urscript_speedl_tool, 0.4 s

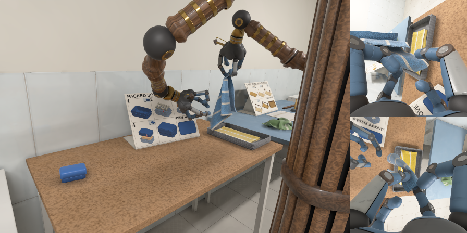R 287 82 1181, -2 89 46, 100 -2 8, 2, tips 0 -9 178, 34 0 132, 1 12 179, -34 0 132. L 188 277 1147, 92 37 15, 1 35 -94, 47, tips 0 32 177, 34 0 132, 0 -35 179, -34 0 132. Base. Camera 1292, 1 27 96, 100 -4 0

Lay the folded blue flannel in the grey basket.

speedl(in_tool([0.000, 0.000, 0.000, 0.00, 0.00, 0.00]), a=5) # right
rq_move(255) # right
set_thumb([0.000, 0.000, 0.000]) # right
set_index([0.000, 0.000, 0.000]) # right
set_middle([0.000, 0.000, 0.000]) # right
set_ring([0.000, 0.000, 0.000]) # right
speedl(in_tool([0.020, 0.015, 0.091, 0.16, 0.00, -0.21]), a=5) # left
rq_move(194) # left
set_thumb([0.000, 0.000, 0.000]) # left
set_index([0.000, 0.000, 0.000]) # left
set_middle([0.000, 0.000, 0.000]) # left
set_ring([0.000, 0.000, 0.000]) # left
set_base([0.000, 0.000, 0.000])
